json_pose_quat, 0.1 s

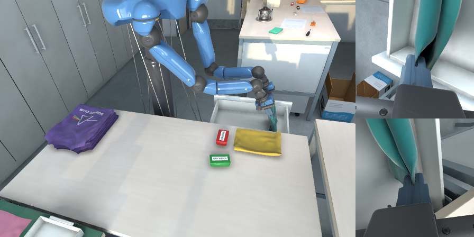R 642 134 813, 47 18 -86, 81 30 50, 4. L 587 282 812, 46 17 -87, -81 -30 -49, 3. Base. Camera 940 -1015 1713, -52 58 -63, 78 62 -8
{"right": {"position": [0.642, 0.134, 0.813], "rotation": [0.148, 0.551, 0.793, 0.214], "gripper": 0.004}, "left": {"position": [0.587, 0.282, 0.812], "rotation": [0.210, -0.794, 0.552, -0.147], "gripper": 0.003}, "base": [0.000, 0.000, 0.000]}

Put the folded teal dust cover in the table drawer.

{"right": {"position": [0.623, 0.127, 0.796], "gripper": 0.006}, "left": {"position": [0.569, 0.275, 0.795], "rotation": [0.209, -0.794, 0.551, -0.147], "gripper": 0.000}}
